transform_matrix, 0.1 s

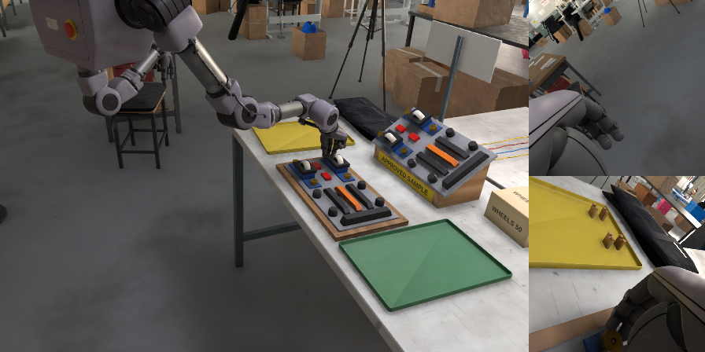R 619 -341 43, 0 1 -100, 99 14 0, 19, tips 15 30 124, 22 65 126, 5 63 126, -11 40 66, -27 38 59. L 442 301 217, 0 0 -100, -79 -61 0, 60, tips 15 -9 124, 24 -84 125, 5 -84 125, -11 -40 66, -27 -38 60. Base. Camera -609 -1061 773, 67 55 -50, 64 -76 2
right matrix: -0.143 0.990 0.004 0.619 0.990 0.143 0.008 -0.341 0.008 0.005 -1.000 0.043; gripper: 0.019; thumb: 0.015 0.030 0.124; index: 0.022 0.065 0.126; middle: 0.005 0.063 0.126; ring: -0.011 0.040 0.066; little: -0.027 0.038 0.059
left matrix: 0.607 -0.794 -0.004 0.442 -0.794 -0.607 -0.001 0.301 -0.001 0.003 -1.000 0.217; gripper: 0.060; thumb: 0.015 -0.009 0.124; index: 0.024 -0.084 0.125; middle: 0.005 -0.084 0.125; ring: -0.011 -0.040 0.066; little: -0.027 -0.038 0.060
base: 0.000 0.000 0.000

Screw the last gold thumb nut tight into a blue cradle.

right matrix: -0.135 0.991 0.004 0.619 0.991 0.135 0.008 -0.341 0.008 0.005 -1.000 0.042; gripper: 0.001; thumb: 0.021 0.074 0.100; index: 0.020 0.039 0.115; middle: 0.005 0.039 0.113; ring: -0.011 0.040 0.063; little: -0.027 0.038 0.056
left matrix: 0.607 -0.794 -0.004 0.442 -0.794 -0.607 -0.001 0.301 -0.002 0.004 -1.000 0.217; middle: 0.005 -0.085 0.125; ring: -0.011 -0.040 0.065
